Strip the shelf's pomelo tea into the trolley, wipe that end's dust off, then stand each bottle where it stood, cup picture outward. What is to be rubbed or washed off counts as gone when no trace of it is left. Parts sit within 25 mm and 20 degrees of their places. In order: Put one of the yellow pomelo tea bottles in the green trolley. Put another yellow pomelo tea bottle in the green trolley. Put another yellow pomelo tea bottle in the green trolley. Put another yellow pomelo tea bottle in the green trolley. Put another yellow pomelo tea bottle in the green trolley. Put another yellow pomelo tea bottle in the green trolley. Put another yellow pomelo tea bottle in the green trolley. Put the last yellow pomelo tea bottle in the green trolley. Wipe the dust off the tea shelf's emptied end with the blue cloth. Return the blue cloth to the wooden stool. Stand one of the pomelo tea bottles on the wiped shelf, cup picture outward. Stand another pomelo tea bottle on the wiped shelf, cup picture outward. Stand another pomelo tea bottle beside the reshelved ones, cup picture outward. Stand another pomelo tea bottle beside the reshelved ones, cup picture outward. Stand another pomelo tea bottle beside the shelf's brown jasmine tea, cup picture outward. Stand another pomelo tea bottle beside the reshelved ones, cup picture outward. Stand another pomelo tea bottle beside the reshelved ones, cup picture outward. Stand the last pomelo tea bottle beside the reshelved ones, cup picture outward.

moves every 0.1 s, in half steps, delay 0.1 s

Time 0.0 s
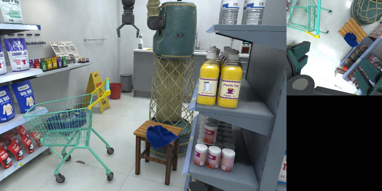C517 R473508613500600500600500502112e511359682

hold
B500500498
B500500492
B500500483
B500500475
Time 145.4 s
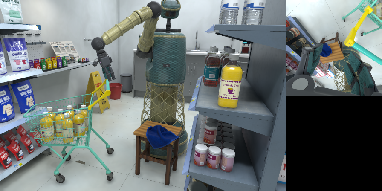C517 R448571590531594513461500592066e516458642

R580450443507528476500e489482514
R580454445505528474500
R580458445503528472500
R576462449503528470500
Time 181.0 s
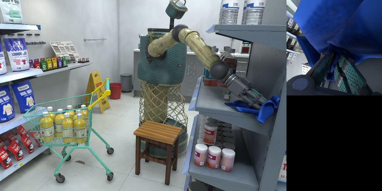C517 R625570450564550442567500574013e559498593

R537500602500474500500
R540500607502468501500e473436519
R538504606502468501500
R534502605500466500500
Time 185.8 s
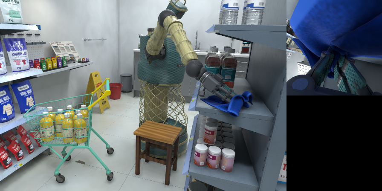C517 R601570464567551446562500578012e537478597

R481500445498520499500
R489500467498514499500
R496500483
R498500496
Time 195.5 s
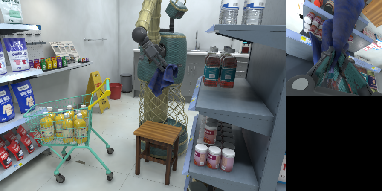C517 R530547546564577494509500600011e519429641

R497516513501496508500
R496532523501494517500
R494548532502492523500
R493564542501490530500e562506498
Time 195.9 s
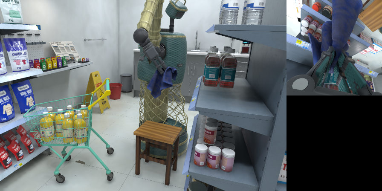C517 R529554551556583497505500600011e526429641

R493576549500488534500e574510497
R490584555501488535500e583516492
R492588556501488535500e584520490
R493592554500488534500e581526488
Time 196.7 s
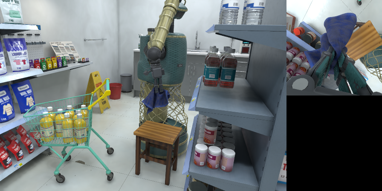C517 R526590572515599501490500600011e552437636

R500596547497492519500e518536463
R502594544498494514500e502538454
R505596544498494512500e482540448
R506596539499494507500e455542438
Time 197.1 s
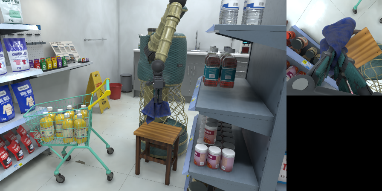C517 R526614583501600500485500599011e555447625

R508596541e428546431
R510596540500498500500e405550427
R512594544498496499500e381558427
R515584550500496497500e364560434
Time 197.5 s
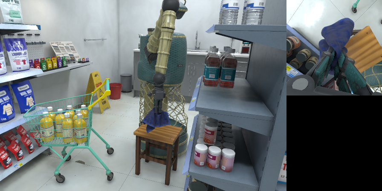C517 R528633591500600500483500599011e543456613

R519572555501496496500e358566442
R525554566502498491500e356564456
R534532581502498488500e355560474
R541500587502498486500e368538495
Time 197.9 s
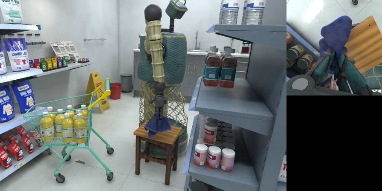C517 R534648607505600501481500598011e506473599

R544472587503500481500e390516512
R539494572503500484500e403544499
R528544553503498490500e411600475
R514586527504498493500e433628461
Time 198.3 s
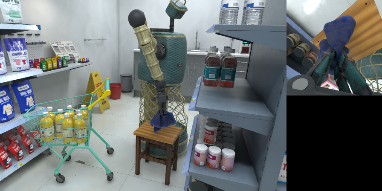C517 R541647621514599502481500598011e488478600

R502598504e457626464
R495594493e472612471
R492590488e483598477
R490584484e491584482
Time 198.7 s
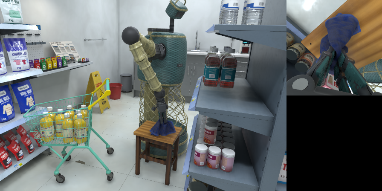C517 R542668622516599504481499598011e479505592

R493576484e496572486
R496558489e501556490
R498538493e500538494
R498518496e497516497
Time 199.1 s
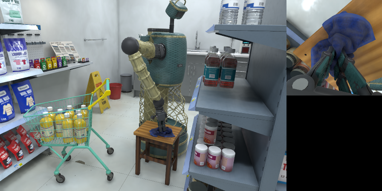C517 R541682619517599504481499598011e478520588

R498506499e500508500
Re500502500
hold
R500502500500500500540
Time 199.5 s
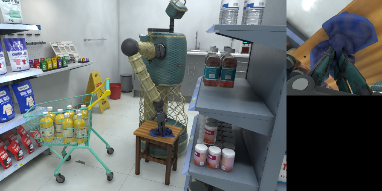C517 R541684619517599504481500598011e478523588

R500502500500500500540
R500500500500500500538
hold
hold
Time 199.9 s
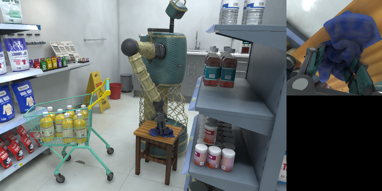C517 R541684619517598503481500598055e478523588

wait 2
R499494502
R499484502
R502462501
R503442500e505440510
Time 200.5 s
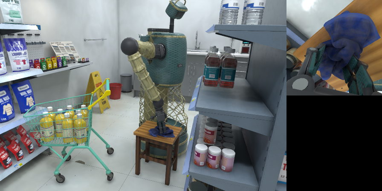C517 R540681619517598504481500598055e477521588

R498422496499498502500e497420519
R496408489499496502500e505398525
R491408477500490503500e547374525
R486414461500484506500e590358524
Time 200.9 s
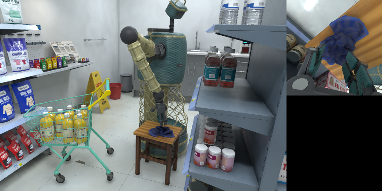C517 R539661616517599503477500597055e480497594

R481420455499482507500e603366530
R479426456499484507500e605380534
R480432459499484507500e618392537
R484440460498486506500
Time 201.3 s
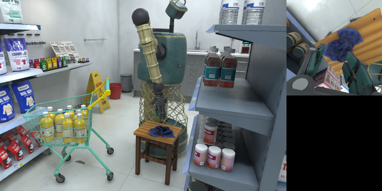C517 R535645607512599505465500594055e500471601

R487446463498486506500
R487448466499486504500e657436541
R487442463499486504500e643446548
R483438462498486506500e631454553
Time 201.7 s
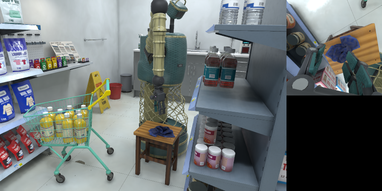C517 R532633599509600504456500590055e531456611

R481434460498484506500
R479426453498482506500
R477418447498480506500
R477416447495480506500e563470556
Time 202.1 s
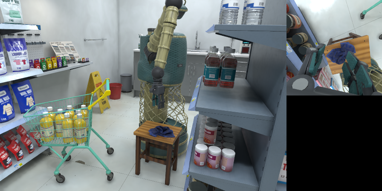C517 R528619590505600503446500584055e549450620

R474416447495480506500e542470549
R473418448498480506500e533476544
R476422448498480506500
R481432455496482505500
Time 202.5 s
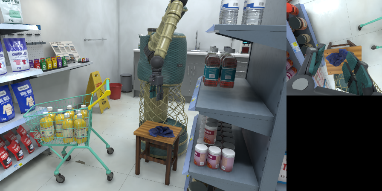C517 R522601579501600501434500575055e560443632

R483444465496486505500
R487464476497492503500
R493480486499496502500
R498492493
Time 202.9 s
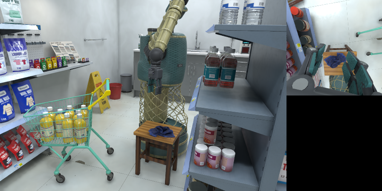C517 R519590571498600499427500569055e563440637

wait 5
R500500500
hold
hold
R499500502
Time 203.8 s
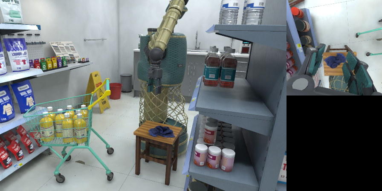C517 R519590571498600498427500568055e563440637

B500500497
B500500487
B500500474
R496500502 B500500461
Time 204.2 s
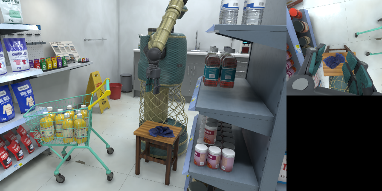C517 R512590573498600499430500571055e558440637

B500500450
B500500441
R499498502 B500500434
B500500429
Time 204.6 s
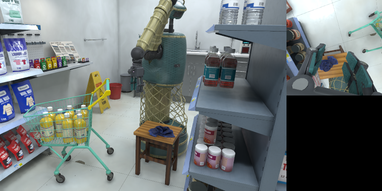C517 R480590584498600499443500582055e538440639

B500500425
R499500502 B500500424
B500500425
R500498500 B500500429
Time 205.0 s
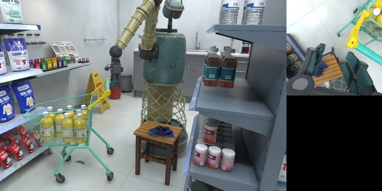C517 R448590603498600499461500592055e518440644

B500500434
B500500442
B500500451
R502500498 B500500462
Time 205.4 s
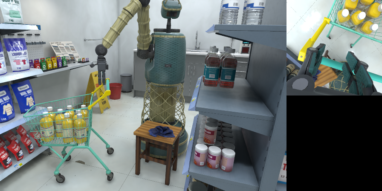C517 R419590629498600500481500598055e493440657

R504500498 B500500474
B500500487
R504498496
hold
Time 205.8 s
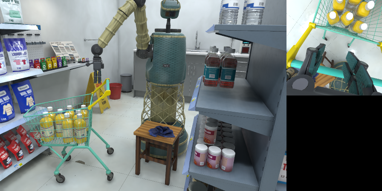C517 R413590636498600500486500599055e488440660

hold
hold
R494506498500498500500 B500500500
R484516491500496500500
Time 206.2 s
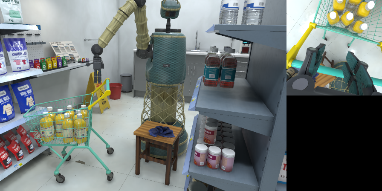C517 R413590635498600500485500599055e489440660

R470530485500494500500
R457544479500490498500
R443556472500486498500
R433564468500486500500e413550473
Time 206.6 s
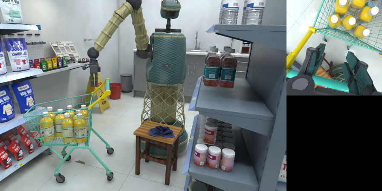C517 R405597632499600500479500598055e480445656

R431568466500486500500
R431570468498484500500
R439576470498486500500
R445582472498488500500
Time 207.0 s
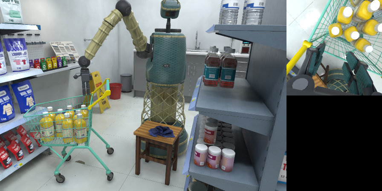C517 R389615624500600500467500594055e458462648

R457590477498490500500e431572480
R469592483498492502500e436570484
R480584491e450562486
R492572496e462552489
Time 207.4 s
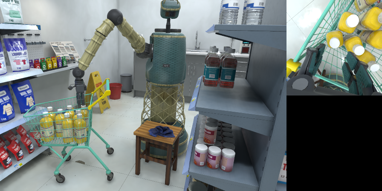C517 R382633620500600500462500592055e448474644

R498550498e474536493
R500528498e484520497
R500512500500500500500
hold
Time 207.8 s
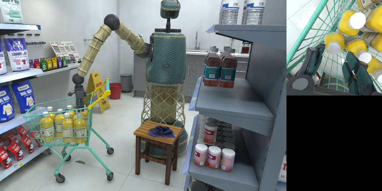C517 R381643619500600500462500592055e442483642

hold
R502498502
hold
R502506500498498504500
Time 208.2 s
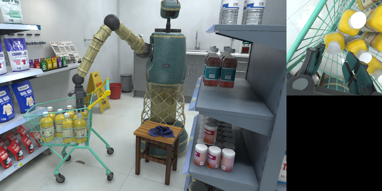C517 R381643620500600500462500592055e442483642

R502516498498496506500
R502532498496492510500
R502546496494492512500
R502556498496496508500
